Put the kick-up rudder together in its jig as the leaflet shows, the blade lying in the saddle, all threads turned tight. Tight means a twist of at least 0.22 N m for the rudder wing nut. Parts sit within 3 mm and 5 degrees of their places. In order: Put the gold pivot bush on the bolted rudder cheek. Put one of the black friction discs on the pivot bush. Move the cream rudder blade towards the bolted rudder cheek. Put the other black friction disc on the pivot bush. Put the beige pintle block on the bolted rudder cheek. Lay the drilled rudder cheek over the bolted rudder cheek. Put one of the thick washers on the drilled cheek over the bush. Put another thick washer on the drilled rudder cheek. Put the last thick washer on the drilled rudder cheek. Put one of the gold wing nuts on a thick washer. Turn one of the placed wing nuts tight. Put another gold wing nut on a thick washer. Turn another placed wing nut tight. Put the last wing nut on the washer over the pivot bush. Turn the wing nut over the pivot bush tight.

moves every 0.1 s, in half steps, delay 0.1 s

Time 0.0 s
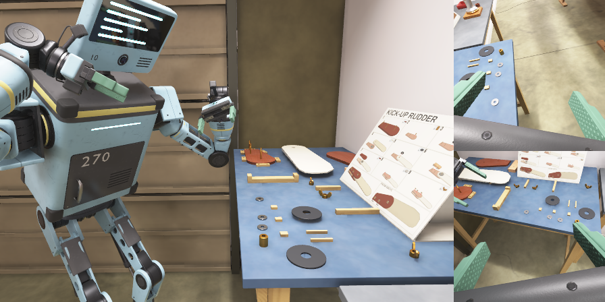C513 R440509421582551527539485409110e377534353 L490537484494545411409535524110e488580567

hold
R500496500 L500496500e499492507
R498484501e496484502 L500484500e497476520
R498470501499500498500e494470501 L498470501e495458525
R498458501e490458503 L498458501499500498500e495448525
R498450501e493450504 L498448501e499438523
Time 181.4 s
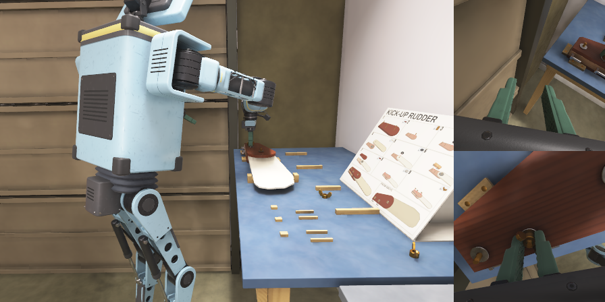C513 R528577595501600500486500401016e533510519 L455551627575558533540500408035e344550600

R498500501501548502500
R498500501501536502500
hold
R498500501501506502500
hold
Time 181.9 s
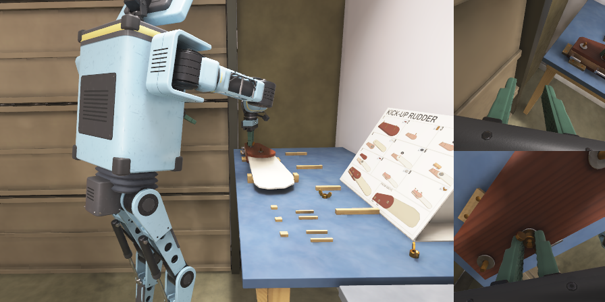C513 R528577595501600500465500406016e533511519 L455551627575558533540500408035e344550600

R498500501501504502514
hold
hold
hold
hold
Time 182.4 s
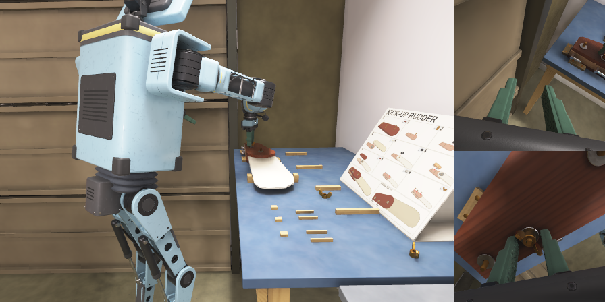C513 R528577595500600500464500407030e533511519 L455551627575558533540500408035e344550600

hold
R502466499
R508436493
R538446473500490500500
R567480448500482500500
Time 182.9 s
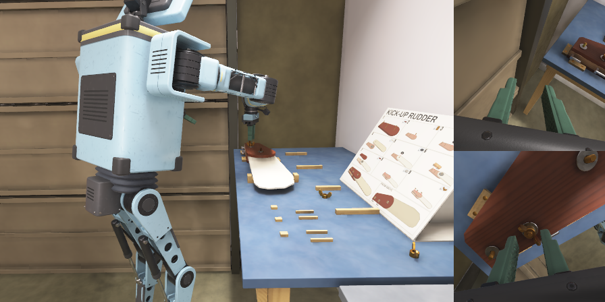C513 R529568594500600500465500407030e535507517 L455551627575557533540500408035e344550600

R587498435500478500500
R589502434500478500500
R586504436500478500500
R582504437500478500500
R567504448500484500500
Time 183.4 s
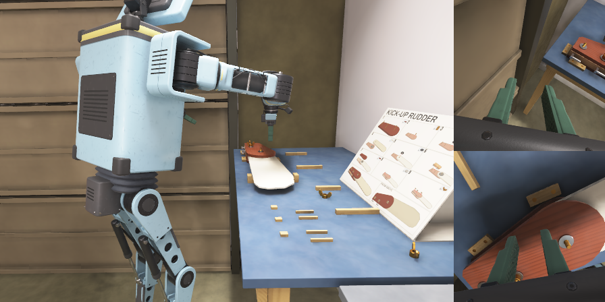C513 R553568576500600500485500401030e545505501 L455551627575558533540500408035e344550600

R548504463500488500500
R524502482
R507500496
hold
hold
B500500499
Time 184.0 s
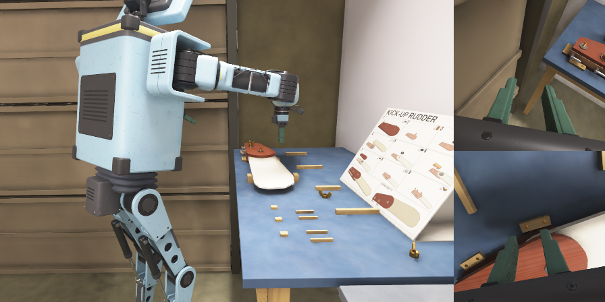C513 R561568570500600500492500400030e548505494 L455551627575558533540500408035e344550600

B500499493
B500498483
B499497471
B499495459
B499494448
